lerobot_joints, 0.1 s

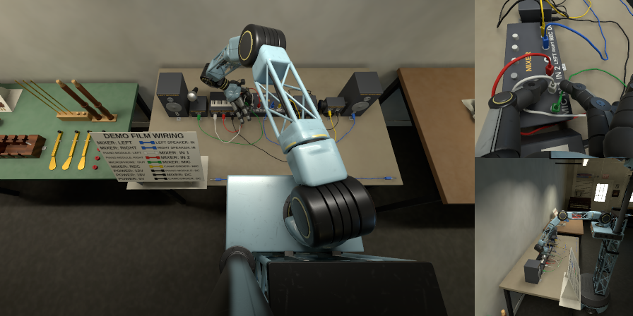R joints -13 86 22 65 118 -83 71, 724 130 93, -15 -75 -64, -98 18 1, 20, tips 0 -23 176, 30 125 157, 0 21 178, -30 120 161. Torso joints 782. Base. Head 0 69. Camera -4 204 1107, 36 0 -93, 0 -100 0
{"j1.pos": -13.2, "j2.pos": 85.5, "j3.pos": 22.2, "j4.pos": 65.0, "j5.pos": 117.6, "j6.pos": -82.9, "j7.pos": 71.2, "grip.pos": 13, "thumb_x.pos": 0.0, "thumb_y.pos": -23.0, "thumb_z.pos": 175.8, "index_x.pos": 30.3, "index_y.pos": 124.7, "index_z.pos": 157.0, "middle_x.pos": 0.0, "middle_y.pos": 20.6, "middle_z.pos": 178.3, "ring_x.pos": -30.3, "ring_y.pos": 119.6, "ring_z.pos": 161.5, "t1.pos": 781.7, "forward.pos": 0.0, "left.pos": 0.0, "turn_left.pos": 0.0, "pan.pos": 0.0, "tilt.pos": 68.8}

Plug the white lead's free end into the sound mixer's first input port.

{"j1.pos": -13.2, "j2.pos": 85.2, "j3.pos": 22.3, "j4.pos": 65.2, "j5.pos": 117.6, "j6.pos": -83.0, "j7.pos": 71.2, "grip.pos": 14, "thumb_x.pos": 0.0, "thumb_y.pos": -22.8, "thumb_z.pos": 175.8, "index_x.pos": 30.3, "index_y.pos": 124.6, "index_z.pos": 157.1, "middle_x.pos": 0.0, "middle_y.pos": 20.3, "middle_z.pos": 177.9, "ring_x.pos": -30.3, "ring_y.pos": 122.6, "ring_z.pos": 158.5, "t1.pos": 781.8, "forward.pos": 0.0, "left.pos": 0.0, "turn_left.pos": 0.0, "pan.pos": 0.0, "tilt.pos": 68.6}
